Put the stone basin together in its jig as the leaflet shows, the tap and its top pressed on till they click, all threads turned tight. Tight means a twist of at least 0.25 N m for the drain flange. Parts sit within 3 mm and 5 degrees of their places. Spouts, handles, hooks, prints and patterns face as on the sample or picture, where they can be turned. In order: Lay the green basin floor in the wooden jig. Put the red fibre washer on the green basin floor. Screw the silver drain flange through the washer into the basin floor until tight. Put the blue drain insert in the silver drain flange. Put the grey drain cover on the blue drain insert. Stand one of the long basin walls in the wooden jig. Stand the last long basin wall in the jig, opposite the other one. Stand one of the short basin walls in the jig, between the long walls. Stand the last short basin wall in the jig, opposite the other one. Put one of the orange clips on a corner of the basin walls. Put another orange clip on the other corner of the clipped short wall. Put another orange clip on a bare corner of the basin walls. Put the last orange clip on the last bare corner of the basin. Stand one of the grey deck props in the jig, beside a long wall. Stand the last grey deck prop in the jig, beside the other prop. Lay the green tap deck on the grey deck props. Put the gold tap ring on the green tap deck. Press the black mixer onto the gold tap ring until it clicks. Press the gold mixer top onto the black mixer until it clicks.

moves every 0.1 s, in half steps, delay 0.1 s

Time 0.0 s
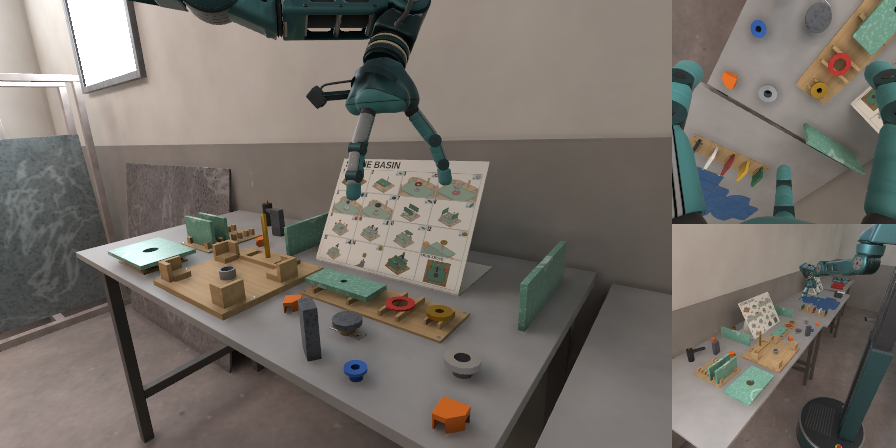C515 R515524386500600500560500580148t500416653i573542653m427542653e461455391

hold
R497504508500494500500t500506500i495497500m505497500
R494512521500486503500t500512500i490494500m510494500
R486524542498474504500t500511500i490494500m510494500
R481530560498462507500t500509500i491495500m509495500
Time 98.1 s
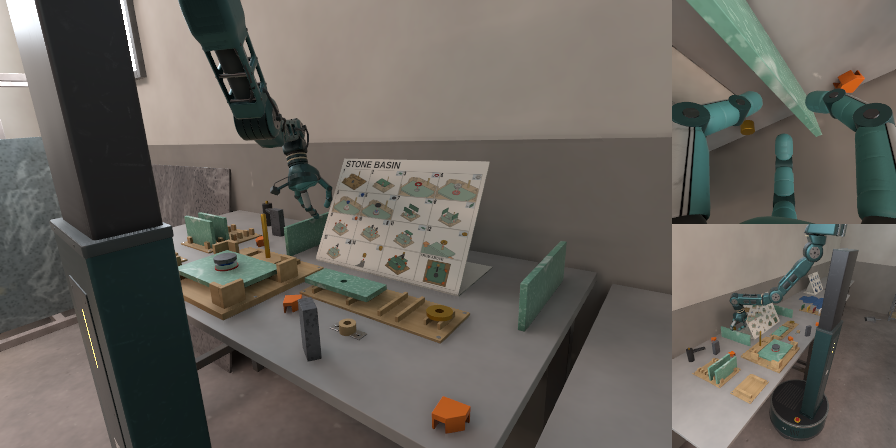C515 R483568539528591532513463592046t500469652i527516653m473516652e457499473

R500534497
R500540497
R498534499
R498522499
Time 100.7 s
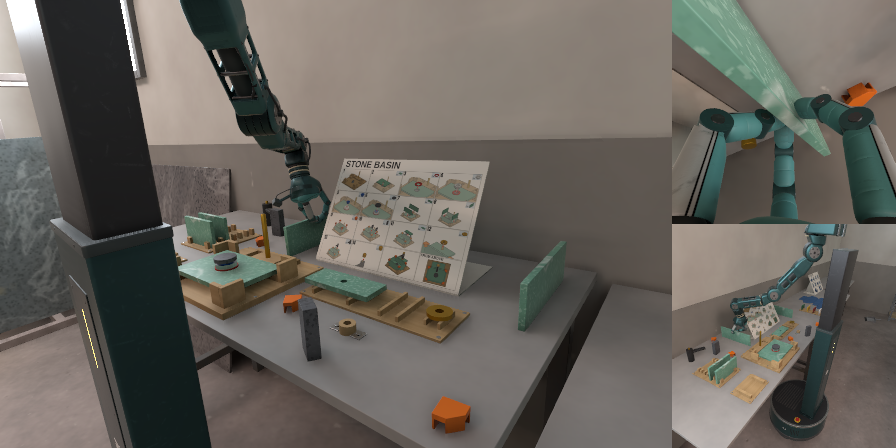C515 R483577539528591532513463592005t500495646i516509652m494504646e458497476

Rt500522483i457475458m531482469
Rt500523482i456475456m532482467
Ri455474455m533481466
R498496499t500524481i455474454m533481465
Rt500524480i454474452m534481463
Rt500525479i454473451m534480462
Rt500526478i453473449m535480460
Ri453473447m535480459
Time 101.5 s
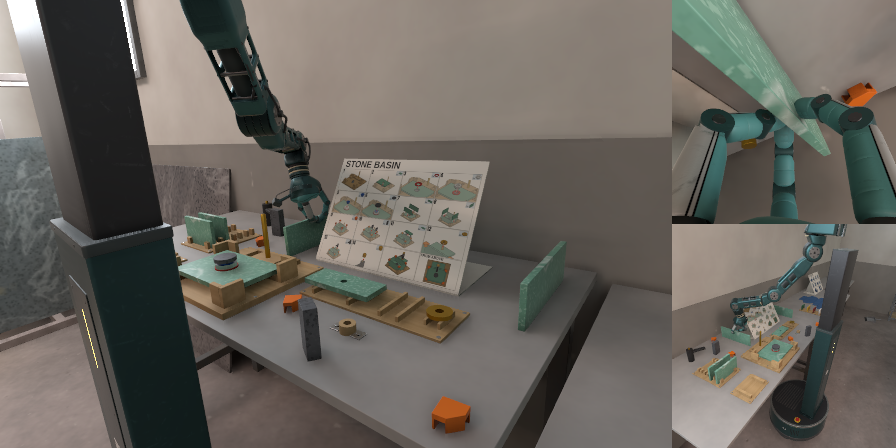C515 R483577539528591532513464592004t500495645i516509652m494504647e458497475

R500486500t500527476i452472445m536479457
R500470500i452472444m537479456
R488456499503506502500t500528475i452472443m537479455
R466450494506518505500
R436454491513534510500
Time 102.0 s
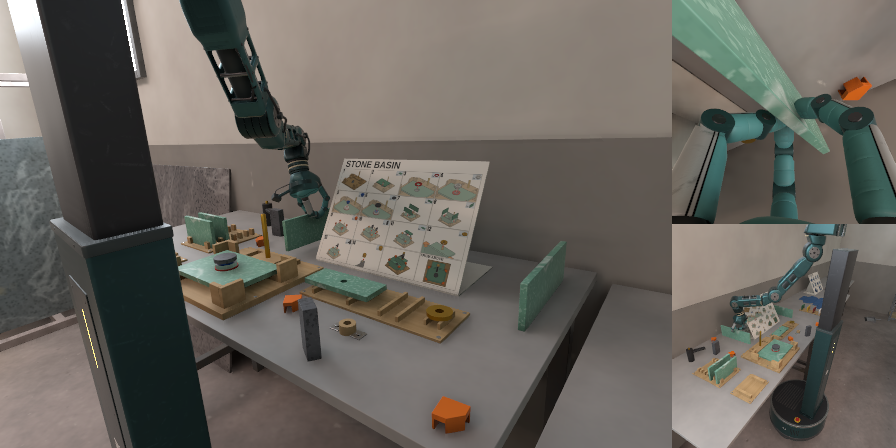C515 R482571539528591532517463591004t500495645i516509652m494504646e456500472

R409458491516546512500
R391462487517552513500
R381462482518554516500
R378466472515552517500
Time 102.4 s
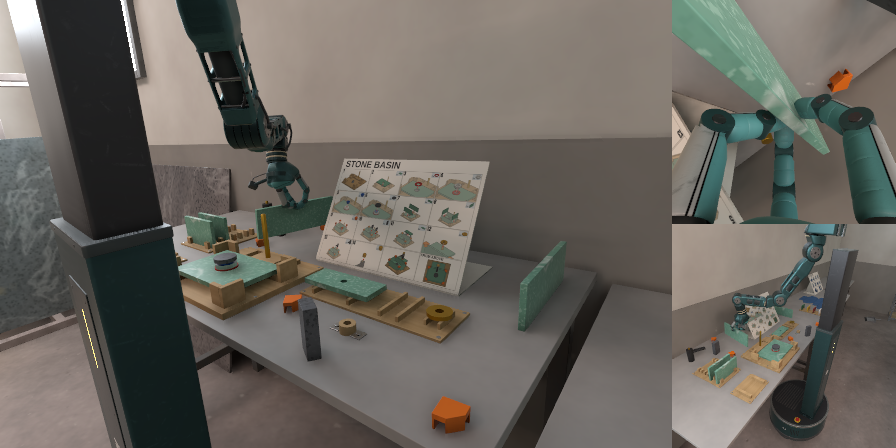C515 R466564538531589532544457579004t500495645i516509652m494504646e451504467

R380466463510546513500
R380468456507542510500
R383468448503538510500
R387470441498534509500
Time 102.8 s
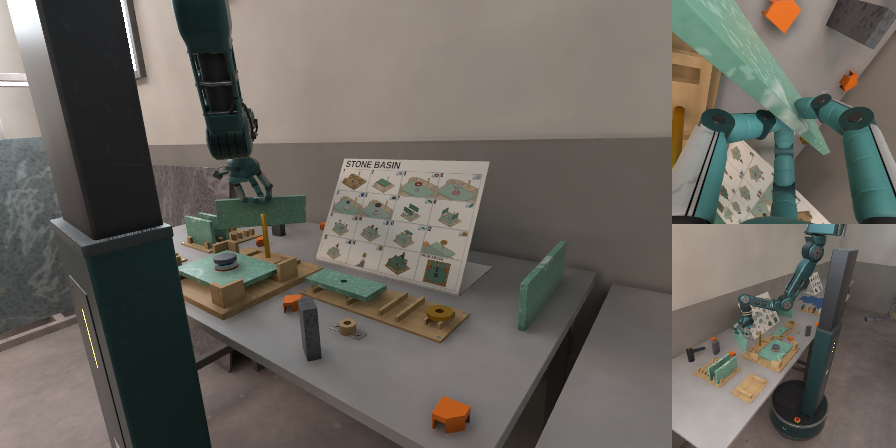C515 R437556529534590527573457553004t500495645i516509652m494504646e440508457

R393472433494534508500
R402474420491534508500
R415478407490536507500
R432482395486540505500
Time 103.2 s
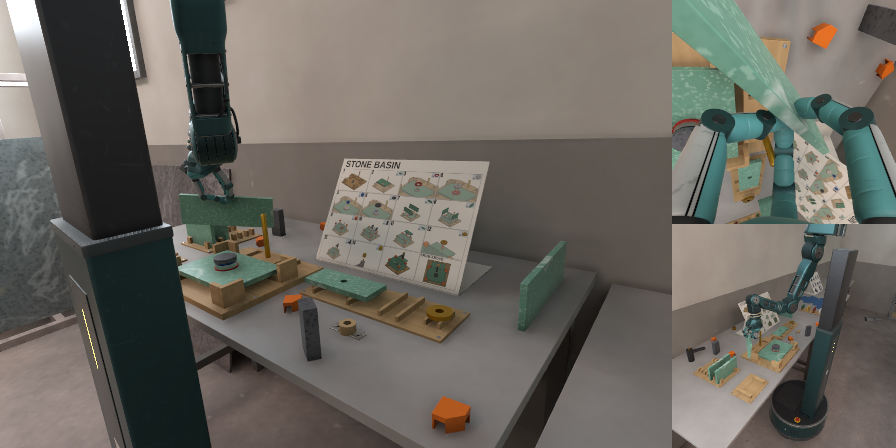C515 R415551514534593514586463535004t500495645i516509652m494503646e434510452

R453490383485542503500
R474496377484544501500
R492504373483544499500
R504508380484542498500
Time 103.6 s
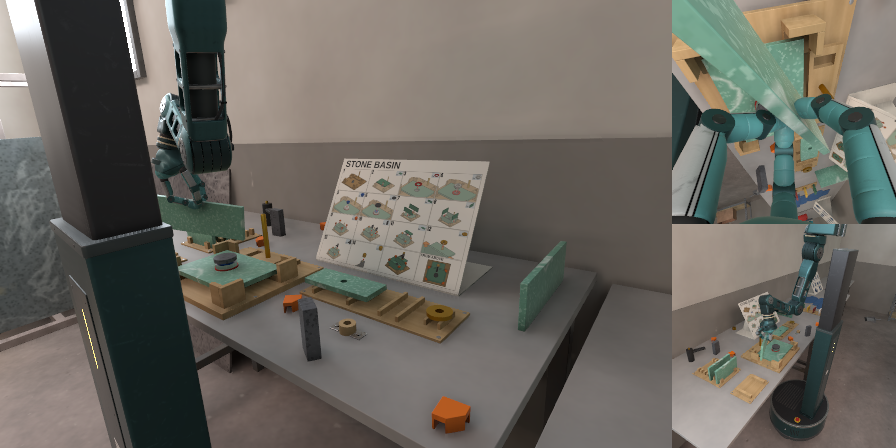C515 R406550489534594494594467512004t500496645i516509652m494503646e436514440

R514510387485540493500
R515512401488534493500
R516512417489528494500
R512516441491520496500
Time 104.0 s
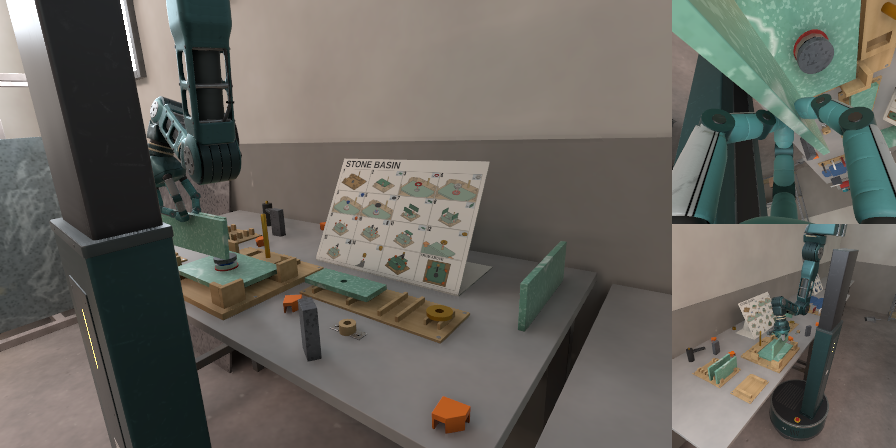C515 R409553465533591475593463490004t500495645i516509652m494503646e444516427

R508522466495512496500
R504522485497506498500
hold
hold
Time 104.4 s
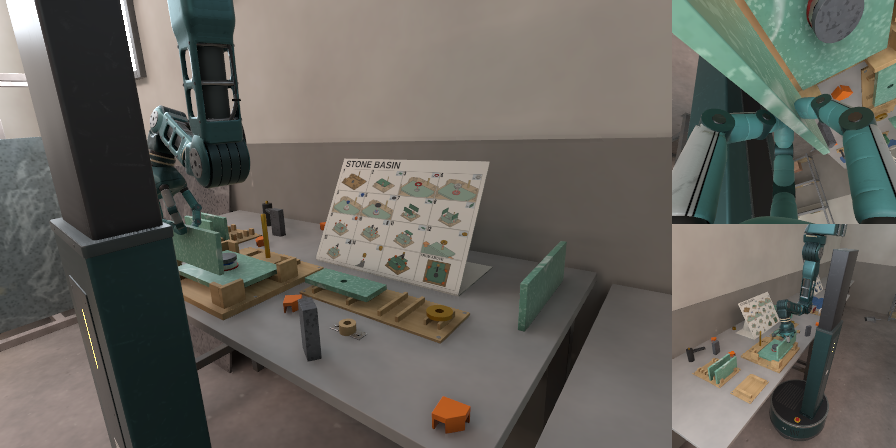C515 R410557459533589469591461484004t500496645i516510652m494503646e447516423

hold
R500496500503500500500
R500498500504500498500
R501498498505500494500
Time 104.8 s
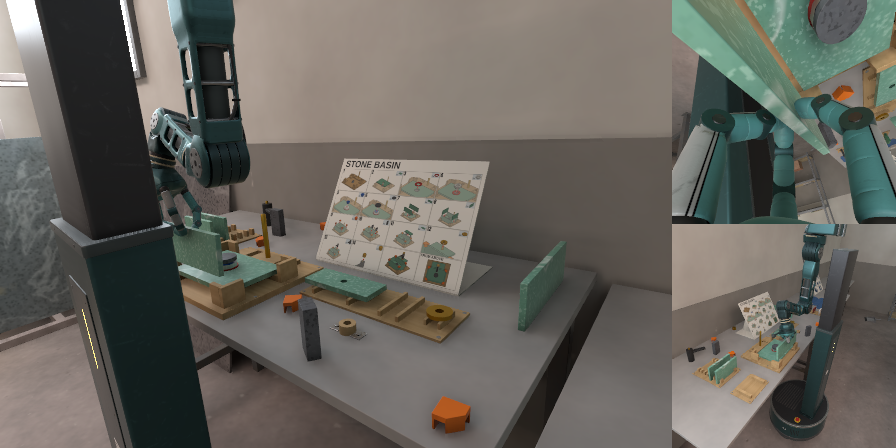C515 R410558459533589470591461484004t500496645i516510652m494503646e447516423

R501498498505498494500
R500500500505498494500
R500504500
R500506500
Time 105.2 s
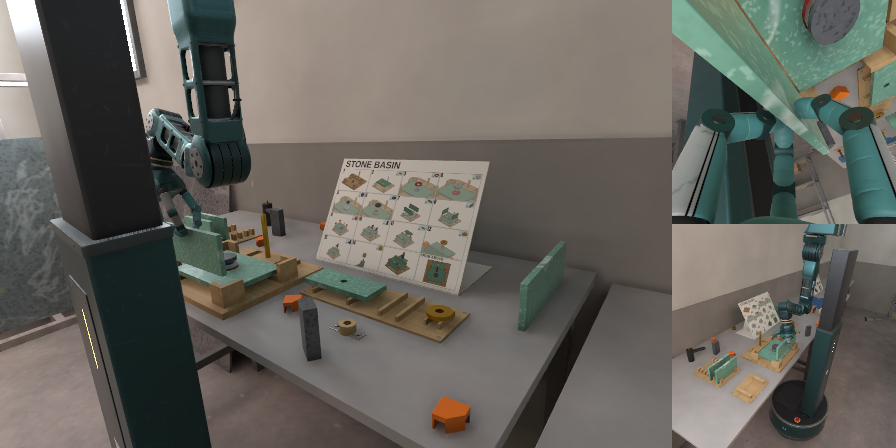C515 R411558459537589473589457483004t500496645i516510652m494503646e447516423

R500508500t500527476
R500508500
R500508500
R498504503
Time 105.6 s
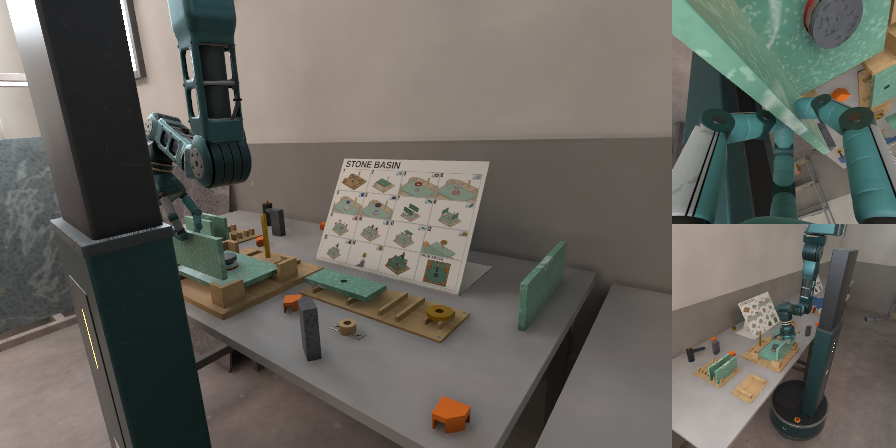C515 R411561459538589473589457483004t500496645i516510652m494503646e447516422

R496502505
R495500504
R497502500
R500504497502500501500
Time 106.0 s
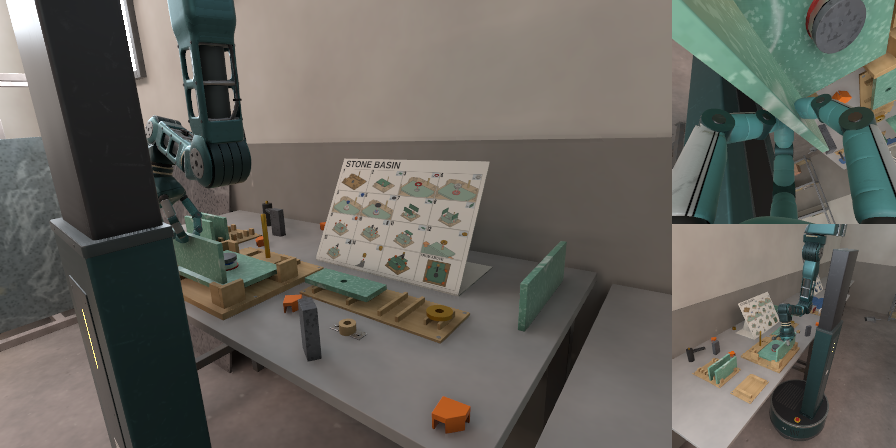C515 R410562459537589473589458483004t500496645i516510652m494503646e447516423

R504506495501500506500
R504506495498500509500
R502506497494500508500
R500506497494500505500
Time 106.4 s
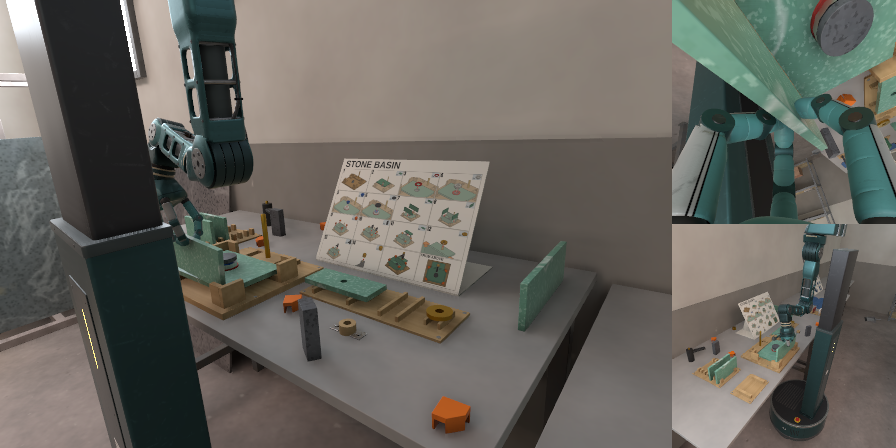C515 R411564458533590473591461483004t500496645i517510652m494503646e449516421

R498508499
R498510499499500502500
R500510500
R500512500
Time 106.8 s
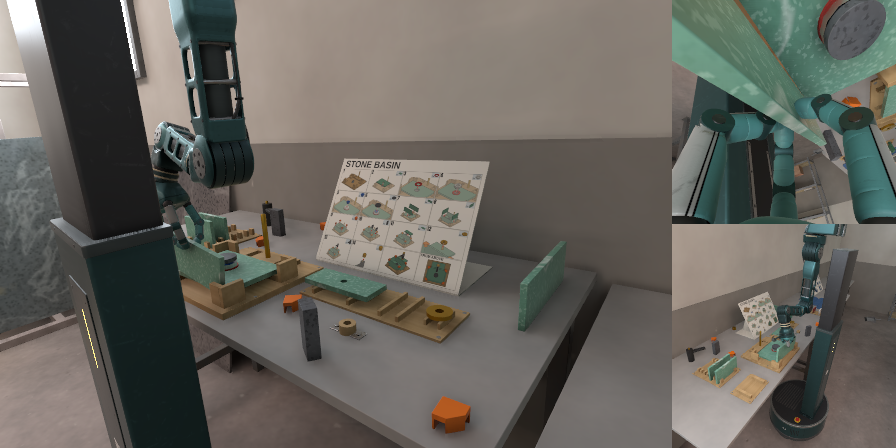C515 R411565458531590471592463484004t500496645i516510652m494503646e449516421

R498518499500500497500
R499496502498500499500i452472444
Rm537479456
hold
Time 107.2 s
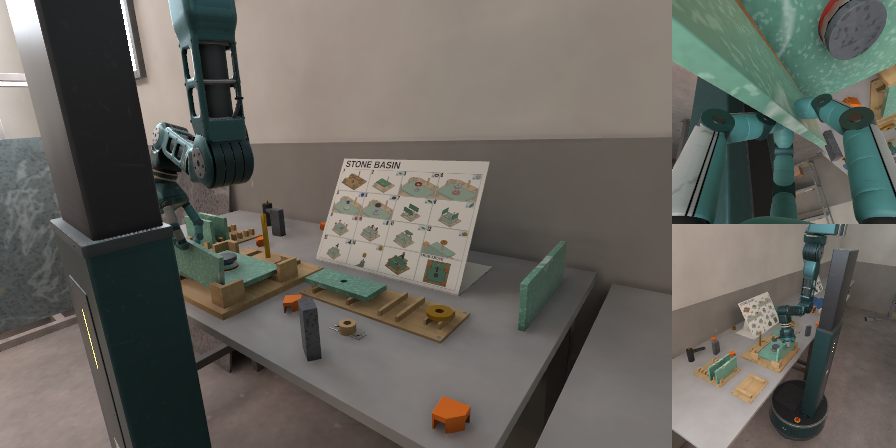C515 R410565458532590472591462484004t500496645i517510651m494503646e448516421

R500498500500500500500
hold
hold
R501486498
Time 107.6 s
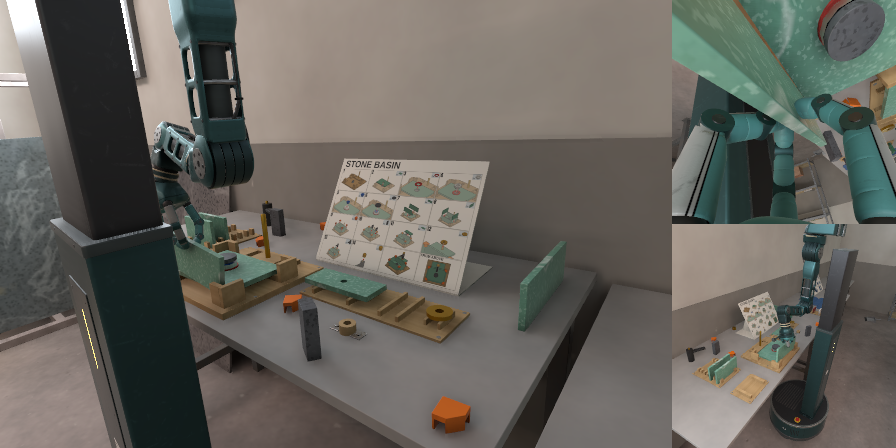C515 R410565458532591472592463484004t500496645i517510651m494503646e449516421

R500476500
R500468500498500499500
R500468500498500496500
R499474502496500489500
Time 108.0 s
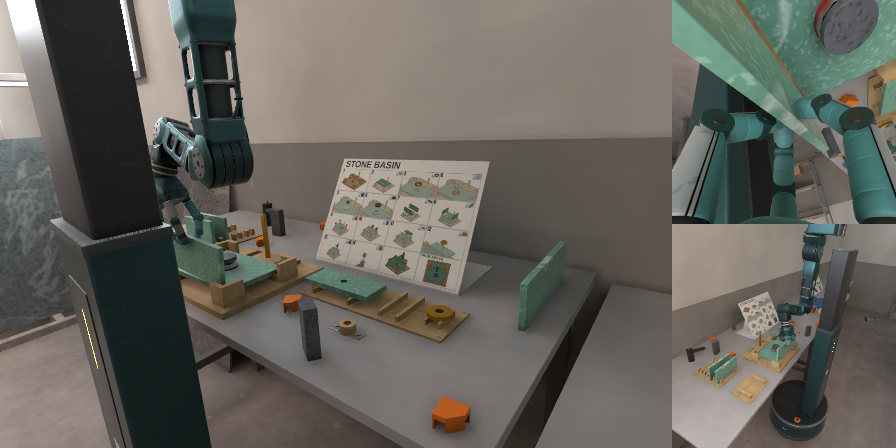C515 R411561458532590471591462484004t500496645i517510651m494503646e448516422

R498484503491502483500
R499490504487500480500
R499494504491500483500
R500496503496500489500
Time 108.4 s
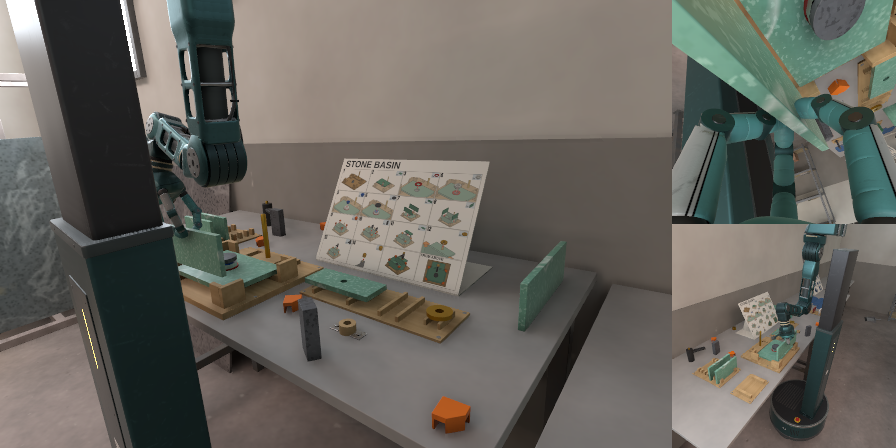C515 R411558459542584465586451487004t500496645i517510651m494503646e443516428

hold
hold
hold
hold
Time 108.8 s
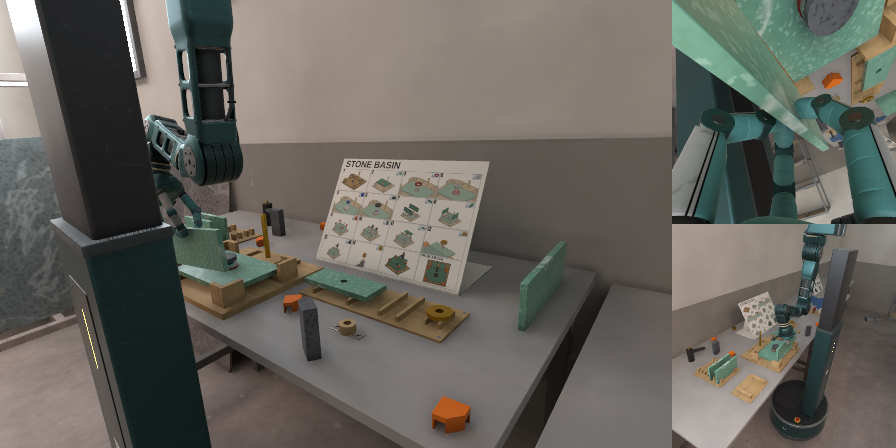C515 R411558459545582464585448488004t500496645i517510651m494503646e442516428

hold
hold
R497498500
hold
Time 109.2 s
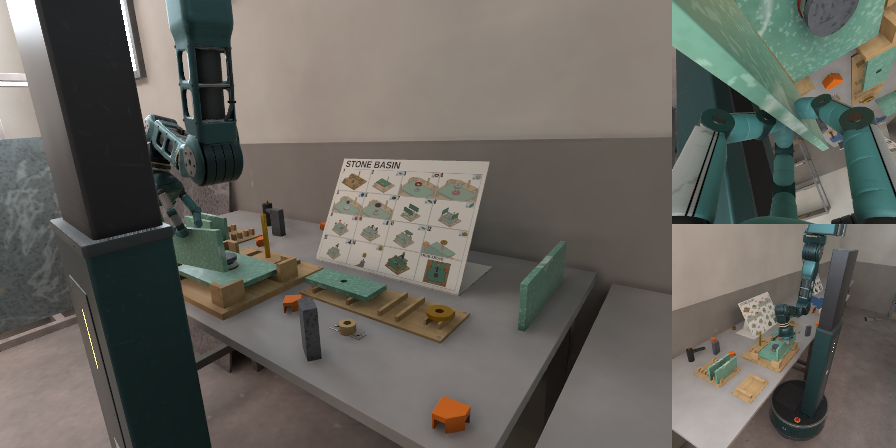C515 R411558459545582464585448488004t500496645i517510651m494503646e442516428

hold
hold
R500496500502500501500
R500496500505500504500
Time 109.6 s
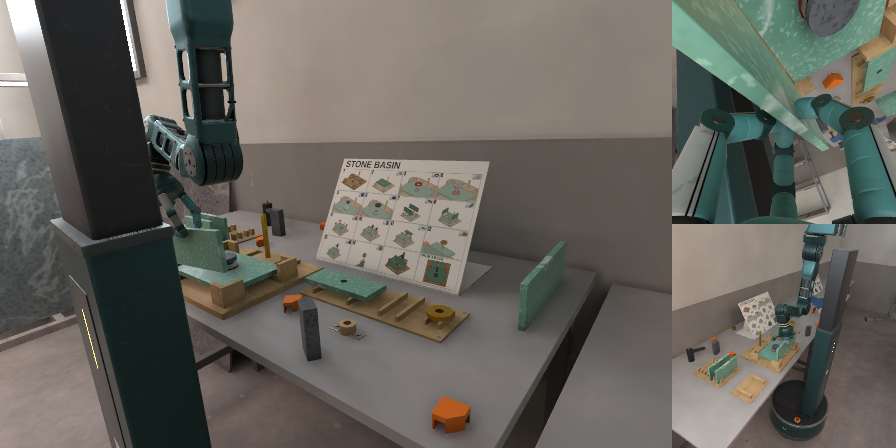C515 R411559459545582464585448488004t500496645i517510651m494503646e442516428

R501496498506502505500
R501496498508502506500
R501498498
R500502500
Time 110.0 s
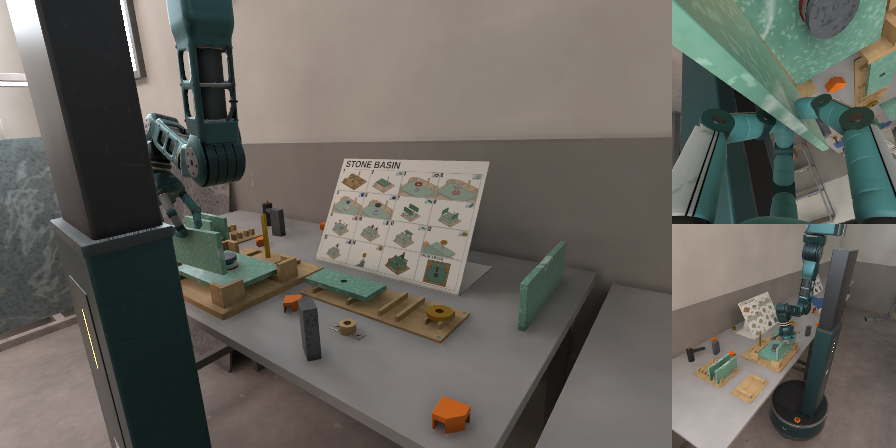C515 R411559459541585467586452485004t500496645i517510651m494503646e444516426

R498508499
R498510499
R500508500
R499506502503500500500
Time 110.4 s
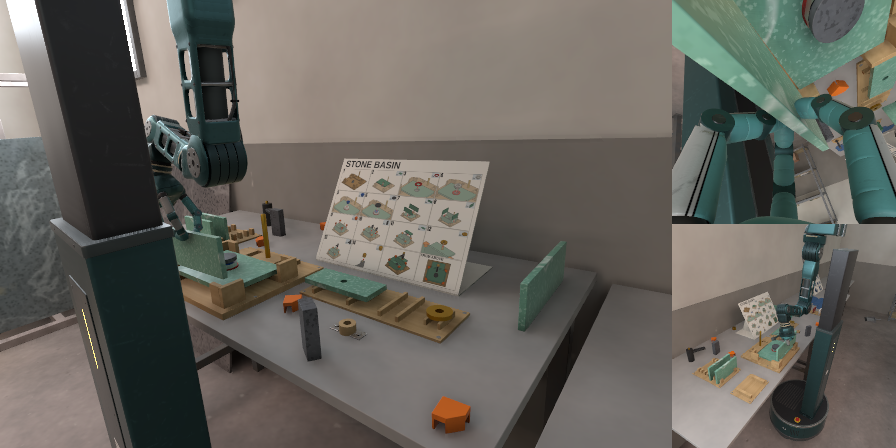C515 R411561458541585468587452484004t500496645i517510651m494503646e445516425

R498504503
R495502504
R495502504
R496502502500500503500
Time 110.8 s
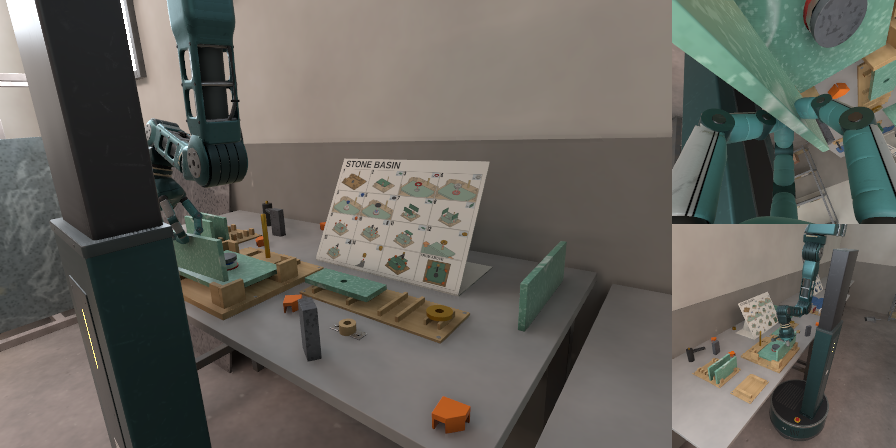C515 R411562459541585468586452484004t500496645i517510651m494503646e445516425

R498504499501500506500
R500506500500500507500
R500506500498500509500
R498506499496500509500
